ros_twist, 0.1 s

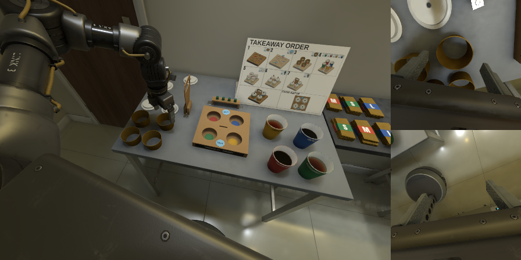R 339 -505 1061, 0 0 -100, 0 -100 0, 110. L 498 334 883, -1 0 -100, -39 -92 0, 100. Base. Head 23 53. Camera 119 29 1379, 56 24 -80, 39 -92 0

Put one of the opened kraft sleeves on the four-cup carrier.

right_twist: {linear: {x: 0.000, y: 0.000, z: 0.000}, angular: {x: 0.00, y: 0.00, z: 0.00}}
right_gripper: {position: 0.110}
left_twist: {linear: {x: -0.003, y: 0.000, z: -0.004}, angular: {x: 0.00, y: 0.00, z: 0.00}}
left_gripper: {position: 0.100}
cmd_vel: {linear: {x: 0.000, y: 0.000}, angular: {z: 0.00}}
head: {pan: 0.00, tilt: 0.00}
